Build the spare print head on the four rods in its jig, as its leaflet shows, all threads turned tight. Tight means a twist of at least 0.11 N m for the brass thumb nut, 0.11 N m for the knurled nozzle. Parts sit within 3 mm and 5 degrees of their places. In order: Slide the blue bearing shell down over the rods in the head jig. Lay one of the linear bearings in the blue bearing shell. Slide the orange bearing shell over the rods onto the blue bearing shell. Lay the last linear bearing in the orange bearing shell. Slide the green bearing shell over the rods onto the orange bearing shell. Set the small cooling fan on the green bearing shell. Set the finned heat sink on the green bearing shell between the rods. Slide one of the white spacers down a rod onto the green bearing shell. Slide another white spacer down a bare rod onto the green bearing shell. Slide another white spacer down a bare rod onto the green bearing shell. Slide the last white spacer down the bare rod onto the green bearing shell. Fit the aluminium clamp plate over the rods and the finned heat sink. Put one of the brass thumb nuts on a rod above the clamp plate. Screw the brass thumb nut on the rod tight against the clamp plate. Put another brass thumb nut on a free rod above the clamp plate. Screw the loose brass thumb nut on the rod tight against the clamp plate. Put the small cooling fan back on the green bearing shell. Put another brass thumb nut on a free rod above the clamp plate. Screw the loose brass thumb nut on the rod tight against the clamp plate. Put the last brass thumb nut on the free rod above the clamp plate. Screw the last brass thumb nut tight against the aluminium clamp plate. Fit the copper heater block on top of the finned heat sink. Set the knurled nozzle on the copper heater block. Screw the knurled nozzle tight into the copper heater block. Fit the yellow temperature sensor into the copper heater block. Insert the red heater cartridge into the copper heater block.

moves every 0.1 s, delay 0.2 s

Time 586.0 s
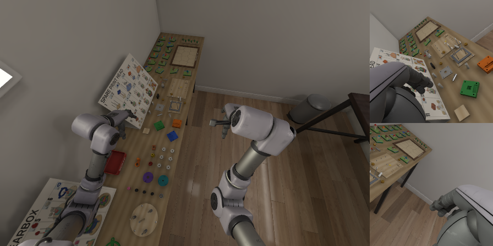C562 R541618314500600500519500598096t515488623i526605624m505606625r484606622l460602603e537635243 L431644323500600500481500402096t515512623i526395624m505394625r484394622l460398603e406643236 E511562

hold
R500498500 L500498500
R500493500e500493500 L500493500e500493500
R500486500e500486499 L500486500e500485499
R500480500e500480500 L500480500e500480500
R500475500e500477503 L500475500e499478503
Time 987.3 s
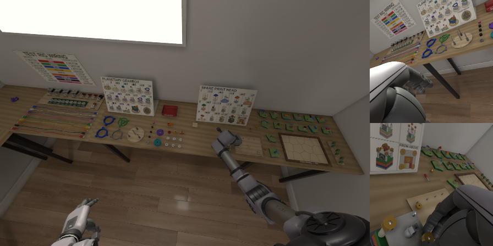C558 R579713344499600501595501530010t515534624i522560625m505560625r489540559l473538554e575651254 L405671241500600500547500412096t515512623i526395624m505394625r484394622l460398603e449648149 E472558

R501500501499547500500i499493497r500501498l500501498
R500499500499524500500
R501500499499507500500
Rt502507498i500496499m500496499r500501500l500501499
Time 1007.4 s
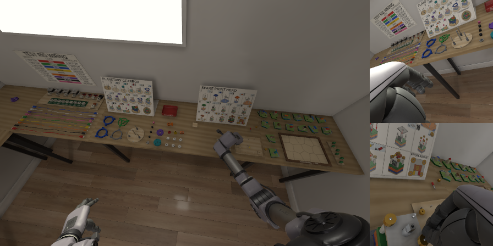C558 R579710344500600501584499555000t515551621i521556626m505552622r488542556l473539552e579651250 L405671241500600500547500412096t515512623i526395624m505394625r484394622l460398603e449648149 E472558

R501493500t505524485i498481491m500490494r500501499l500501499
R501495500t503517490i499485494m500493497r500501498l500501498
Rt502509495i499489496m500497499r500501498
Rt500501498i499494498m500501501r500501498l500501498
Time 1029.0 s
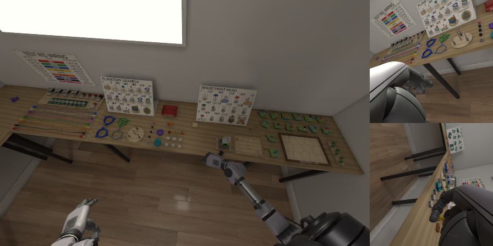C558 R541721318492577564401489501022t515521609i523572609m505544574r489540566l473537560e595648222 L405671241500600500547500412096t515512623i526395624m505394625r484394622l460398603e449648149 E472558

hold
B501501498
B505504491
B512508480
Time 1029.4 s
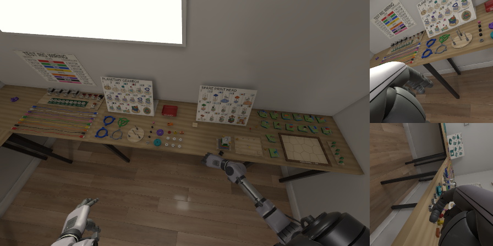C558 R540721318490577563401488498022t515521609i523572609m505544574r489540566l473537560e595648223 L405671241500600500547500412096t515512623i526395624m505394625r484394622l460398603e449648149 E472558

B520512468
B527516458
B532520448
B537523440
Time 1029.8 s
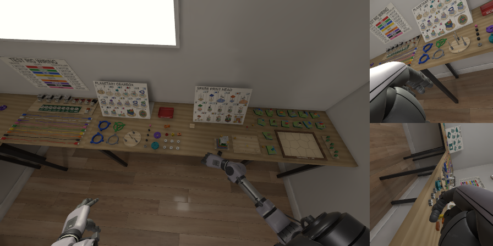C558 R539723318491577563401488500022t515521609i523572609m505544574r489540566l473537560e593650222 L403674244500600500545500411096t515512623i526395624m505394625r484394622l460398603e447650149 E472558

B542526432
B546527427
B547527424
B550528421
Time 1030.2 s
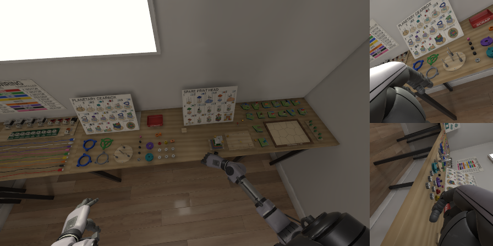C558 R537719319490577563401488500022t515521609i523572609m505544574r489540566l473537560e593646223 L401670244500600500546500411096t515512623i526395624m505394625r484394622l460398603e448646148 E472558

B550529421
B550529420
B547527425
B544526429
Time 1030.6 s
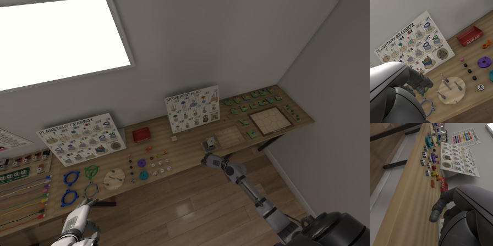C558 R542722320491577563401488501022t515521609i523572609m505544574r489540566l473537560e597649224 L405672247500600500544500410096t515512623i526395624m505394625r484394622l460398603e450649151 E472558

B541525434
B536522442
B531518450
B524515460
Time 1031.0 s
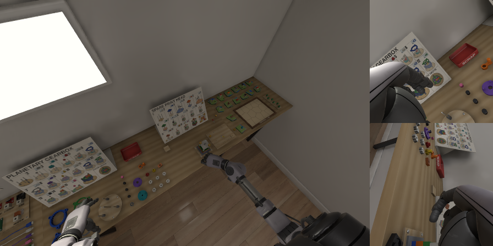C558 R541721320490577563401488500022t515521609i523572609m505544574r489540566l473537560e597649224 L405672245500600500545500411096t515512623i526395624m505394625r484394622l460398603e451648150 E472558

B518511471
B511507482
B504503492
hold
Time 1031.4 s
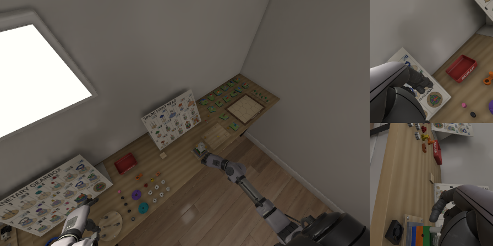C558 R539720321489577563401488498022t515521609i523572609m505544574r489540566l473537560e595648226 L404671244500600500547500412096t515512623i526395624m505394625r484394622l460398603e449647152 E472558

hold
R500500500
hold
hold
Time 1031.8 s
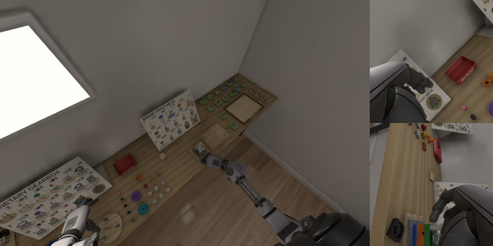C558 R539720321489577563401488498022t515521609i523572609m505544574r489540566l473537560e595648226 L404671243500600500547500412096t515512623i526395624m505394625r484394622l460398603e449647152 E472558

R492514500500498500500
R486526499500496500500
R488520500
hold
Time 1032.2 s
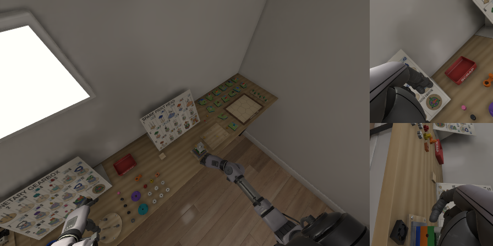C558 R536725321488577563401488496022t515521609i523572609m505544574r489540566l473537560e593648227 L404671243500600500547500412096t515512623i526395624m505394625r484394622l460398603e449647152 E472558

hold
hold
R501518501
R502534502500499500500
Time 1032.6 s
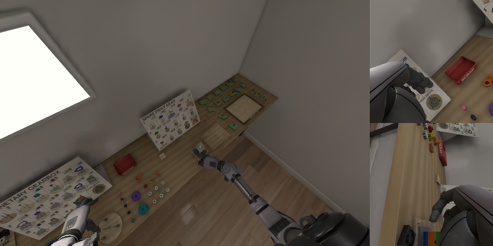C558 R535728321487577563401488494022t515521609i523572609m505544574r489540566l473537560e589650229 L404671243500600500547500412096t515512623i526395624m505394625r484394622l460398603e449647152 E472558

R501525502
R501508501
R501501499500500500500
R500500500
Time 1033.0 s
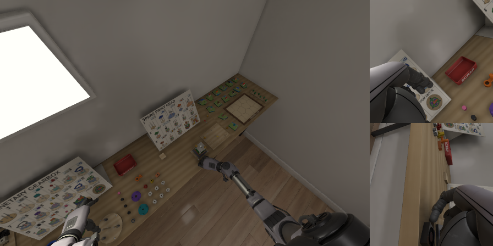C558 R535737321487577563401488494022t515521609i523572609m505544574r489540566l473537560e587651235 L404671243500600500547500412096t515512623i526395624m505394625r484394622l460398603e449647152 E472558

hold
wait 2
R499500501
hold
hold
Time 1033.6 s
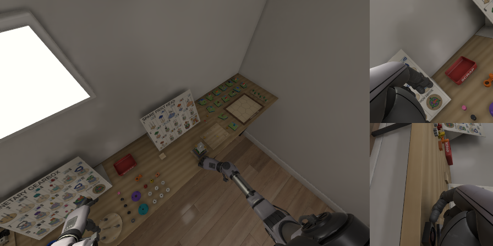C558 R535737321487576563401488493022t515521609i523572609m505544574r489540566l473537560e587651235 L404671243500600500547500412096t515512623i526395624m505394625r484394622l460398603e449647152 E472558

hold
Rt500502500i500499500
Rt500505500i500495500
hold
Ri500495500
Ri500495500
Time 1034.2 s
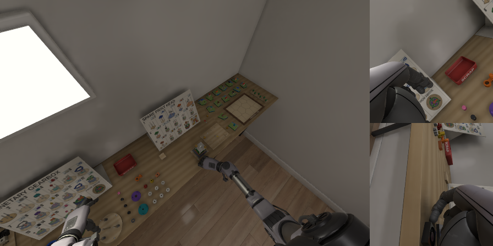C558 R535737322486577563401488493019t515523609i523570609m505544574r489540566l473537560e586651235 L404671243500600500547500412096t515512623i526395624m505394625r484394622l460398603e449647152 E472558

Rt500498499i500499499r500500499l500500499
Rt501502498i500497498m500500497r500500497l500500498
Rt501504498i500497498l500500497
Rm500500497r500500497
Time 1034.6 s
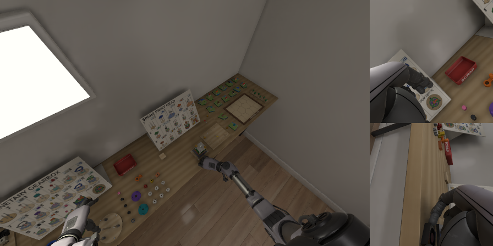C558 R535737322486577563401488493016t515524608i523566609m505544574r489540566l473538559e586651235 L404671243500600500547500412096t515512623i526395624m505394625r484394622l460398603e449647152 E472558

Rt500505499i499495499m500500497r500500497l500500498
Rm500500497r500500497l500500498
Ri500494499m500500497r500500497l500500498
Rt501506499m500500497r500501497l500500498
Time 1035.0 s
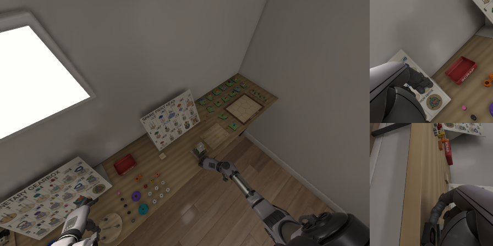C558 R535737322486577563401488493014t515525608i523566609m505544570r489540562l473538557e586651235 L404671243500600500547500412096t515512623i526395624m505394625r484394622l460398603e449647152 E472558

Rm500500497l500501498
R500499500m500500497r500501497l500501498
R500496500
R500493500t501505499m500501498r500501498l500501498
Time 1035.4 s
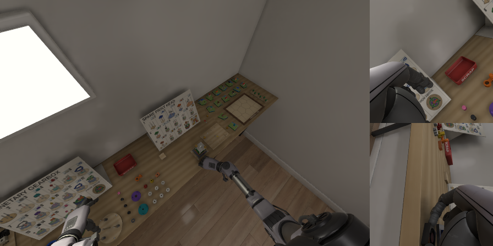C558 R535737322486577563401488493014t515526608i523565610m505544566r488541558l473538554e586651235 L404671243500600500547500412096t515512623i526395624m505394625r484394622l460398603e449647152 E472558

R500491500t501503499i500497498r500501500
R500488500t501502499i500497499m500500501r500500502l500501500
R500486500m500500503r500499503l500500502
R500485500
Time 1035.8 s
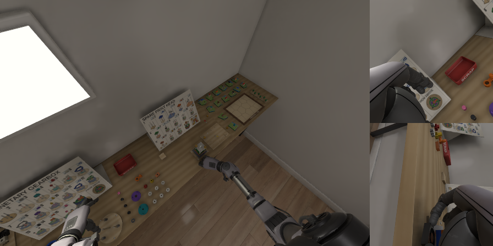C558 R535734322486577563401488493015t515525608i523565610m505545563r488542556l472539551e587651234 L404671243500600500547500412096t515512623i526395624m505394625r484394622l460398603e449647152 E472558

R500485500m500500502r500500502
R500490499
hold
hold
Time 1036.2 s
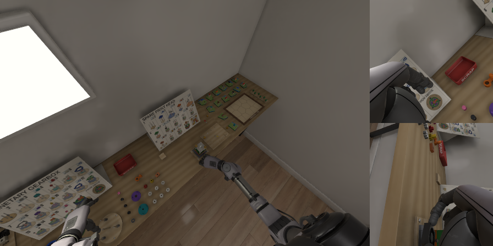C558 R535728321486577563401488493015t515525608i523566610m505544567r488542559l473539553e590650230 L404671243500600500547500412096t515512623i526395624m505394625r484394622l460398603e449647152 E472558

hold
R500499501502500496500
R499498501505499490500
R499498500507498486500
R500498500509498485500
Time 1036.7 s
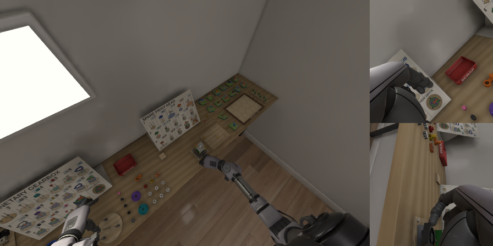C558 R535727322488576564401490493015t515525608i523566610m505544567r488542560l473539553e589650229 L404671243500600500547500412096t515512623i526395624m505394625r484394622l460398603e449647152 E472558

R501497501509498484500
R501497501509497484500i500496498l500500501
R501497502509496483500
R501498502509496483500
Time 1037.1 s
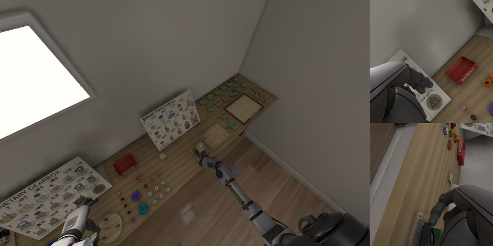C558 R535726322501569572401512490015t515525608i523566610m505544567r488542560l473539553e581651223 L404671243500600500547500412096t515512623i526395624m505394625r484394622l460398603e449647152 E472558

R501498502509496484500
R502497503509495484500
R503497503508495484500i500497499m500500501
R503498504508494484500
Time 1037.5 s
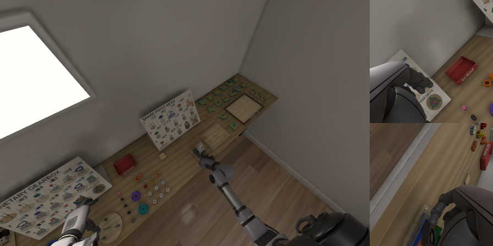C558 R536724323512558581408537487015t515525608i523565609m505544567r488542560l473539554e574652219 L404671243500600500547500412096t515512623i526395624m505394625r484394622l460398603e449647152 E472558

R503498503508494485500
R503497504508493485500
R503498504507493484500
R503498504507493484500
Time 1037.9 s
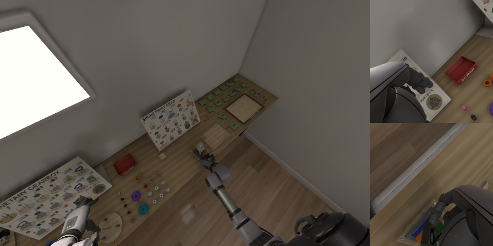C558 R538723325516544588420559485015t515525608i523566610m505544568r488542560l473539554e569652218 L404671243500600500547500412096t515512623i526395624m505394625r484394622l460398603e449647152 E472558

R504498503506492485500
R504497503506492485500
R504498503506492484500
R503498503506492484500
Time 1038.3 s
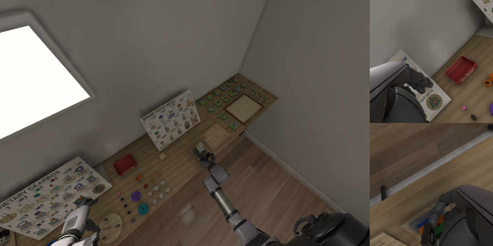C558 R539721327514531594438577484015t515525608i523566610m505544568r488542560l473539554e566652217 L404671243500600500547500412096t515512623i526395624m505394625r484394622l460398603e449647152 E472558

R503498502505492485500
R503497502504491485500
R502498502504491485500
R503499501504491484500
